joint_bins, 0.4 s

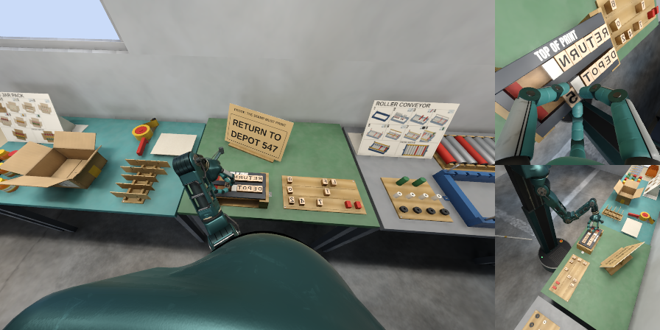R joints -47 22 112 -28 -108 160, 414 193 944, 11 -54 -84, -76 -59 27, 24, tips 0 -24 152, 11 6 148, -21 12 152. Torso joints 668. Base. Camera 101 21 1554, 57 16 -81, 27 -96 0

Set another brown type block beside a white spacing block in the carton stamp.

130 124 127 130 134 130 16 128 128 128 128 128 128 128 128 128 128 128 128 128
